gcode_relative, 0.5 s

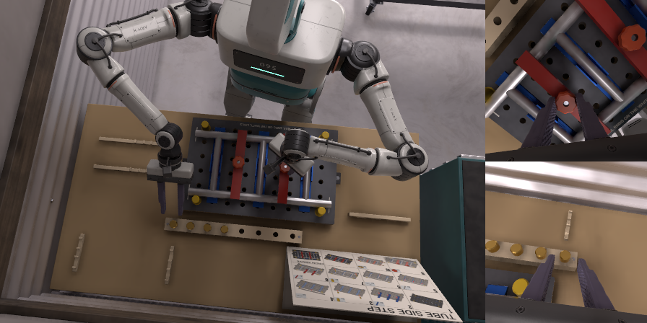R 591 -165 906, 69 15 -71, 21 -98 0, 42. L 355 133 923, 0 0 -100, -43 -90 0, 36. Base. Camera 659 95 2110, -23 -8 -97, -30 95 -1

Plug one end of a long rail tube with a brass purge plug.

T2 G91 G1 X0.0 Y0.0 Z0.0 A0.0 B0.0 C0.0 S50.2
